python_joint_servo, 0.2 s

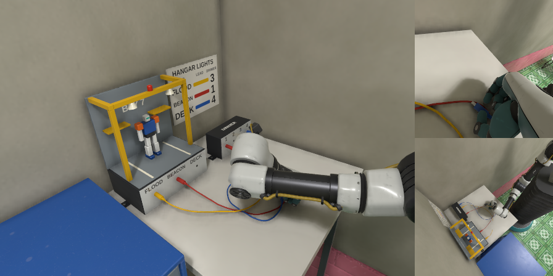R joints 13 13 72 -14 -113 165, 333 -435 12, 12 -30 -95, -97 -23 -5, 5, tips 18 32 107, 18 62 108, 6 43 74, -10 40 66, -21 39 59. Torso joints 443. Base. Camera 326 123 497, 31 -82 -48, -94 -32 -7
arm.servo_j([0.227, 0.222, 1.248, -0.247, -1.973, 2.876])
arm.gripper.move(0.005)
arm.move_thumb(0.018, 0.032, 0.107)
arm.move_index(0.018, 0.062, 0.108)
arm.move_middle(0.006, 0.043, 0.074)
arm.move_ring(-0.010, 0.040, 0.066)
arm.move_little(-0.021, 0.039, 0.059)
torso.move(0.443)
base.move(0.000, 0.000, 0.000)

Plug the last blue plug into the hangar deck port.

arm.servo_j([0.263, 0.209, 1.146, -0.268, -1.946, 2.892])
arm.move_index(0.017, 0.062, 0.108)
arm.move_ring(-0.010, 0.041, 0.066)
